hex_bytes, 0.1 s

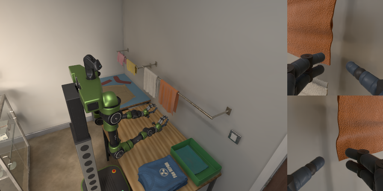R 249 1070 1264, 69 -46 55, -41 -88 -23, 34, tips 0 -26 146, 12 25 147, -12 25 147. L 149 1064 1446, 84 -46 28, 41 88 23, 34, tips 0 26 145, 12 -25 146, -12 -25 147. Base. Camera 1349, 1 54 84, 100 -3 0

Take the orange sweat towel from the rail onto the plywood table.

8007FF80C800800800BAB8008008008008008008008008007FF7F88098147FB7FABA8800800800800800800800800800800800800
